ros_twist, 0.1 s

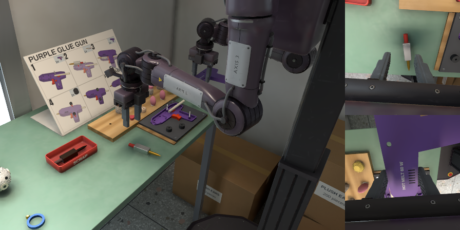R 379 -217 133, 0 0 -100, -100 -1 0, 52. L 401 195 127, 0 0 -100, -5 -100 0, 42. Base. Camera -154 832 705, 44 -71 -55, -82 -56 6

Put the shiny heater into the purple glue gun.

right_twist: {linear: {x: 0.000, y: 0.000, z: 0.000}, angular: {x: 0.00, y: 0.00, z: 0.00}}
right_gripper: {position: 0.042}
left_twist: {linear: {x: -0.024, y: -0.034, z: -0.064}, angular: {x: 0.00, y: -0.01, z: 0.57}}
left_gripper: {position: 0.042}
cmd_vel: {linear: {x: 0.000, y: 0.000}, angular: {z: 0.00}}
